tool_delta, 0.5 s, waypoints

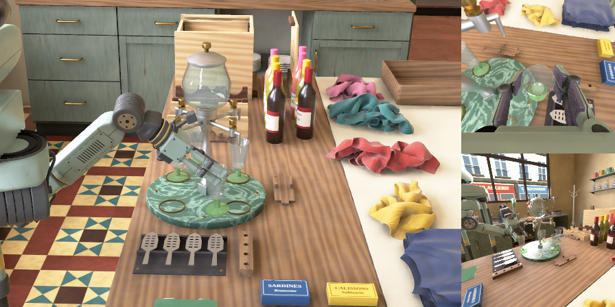R -28 691 1424, 77 62 14, 19 -1 -98, 57. Base. Camera 858, 1 42 91, 100 -2 0

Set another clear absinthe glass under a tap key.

R530460550556495454496 B500500500
